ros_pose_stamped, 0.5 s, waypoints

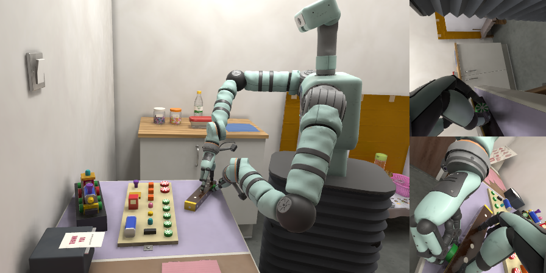R 392 112 38, 0 0 -100, 13 99 0, 57, tips 13 -10 103, 13 83 105, 6 36 62. L 361 91 18, 69 -14 -71, 16 99 -3, 9, tips 13 -24 104, 13 -55 105, 5 -38 54. Base. Camera 145 1145 517, 24 -93 -27, -96 -26 5
right_pose: {position: {x: 0.3921, y: 0.1116, z: 0.0380}, orientation: {x: 0.063, y: 0.998, z: 0.001, w: 0.001}}
right_gripper: {position: 0.0571}
right_thumb: {thumb_x: 0.0125, thumb_y: -0.0103, thumb_z: 0.1033}
right_index: {index_x: 0.0134, index_y: 0.0827, index_z: 0.1054}
right_middle: {middle_x: 0.0056, middle_y: 0.0362, middle_z: 0.0621}
left_pose: {position: {x: 0.3607, y: 0.0910, z: 0.0178}, orientation: {x: 0.069, y: 0.922, z: -0.045, w: 0.379}}
left_gripper: {position: 0.0093}
left_thumb: {thumb_x: 0.0129, thumb_y: -0.0243, thumb_z: 0.1041}
left_index: {index_x: 0.0129, index_y: -0.0549, index_z: 0.1054}
left_middle: {middle_x: 0.0053, middle_y: -0.0377, middle_z: 0.0540}
base: {forward: 0.0000, left: 0.0000, turn_left: 0.000}

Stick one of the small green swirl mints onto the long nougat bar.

right_pose: {position: {x: 0.3911, y: 0.1101, z: 0.0317}, orientation: {x: 0.062, y: 0.998, z: -0.011, w: 0.000}}
right_gripper: {position: 0.0424}
right_thumb: {thumb_x: 0.0126, thumb_y: -0.0102, thumb_z: 0.1037}
right_index: {index_x: 0.0133, index_y: 0.0738, index_z: 0.1072}
right_middle: {middle_x: 0.0056, middle_y: 0.0370, middle_z: 0.0614}
left_pose: {position: {x: 0.3582, y: 0.0911, z: 0.0172}, orientation: {x: 0.069, y: 0.922, z: -0.045, w: 0.379}}
left_gripper: {position: 0.0138}
left_thumb: {thumb_x: 0.0124, thumb_y: -0.0217, thumb_z: 0.1039}
left_index: {index_x: 0.0128, index_y: -0.0583, index_z: 0.1054}
left_middle: {middle_x: 0.0053, middle_y: -0.0372, middle_z: 0.0544}
base: {forward: 0.0001, left: -0.0001, turn_left: 0.000}
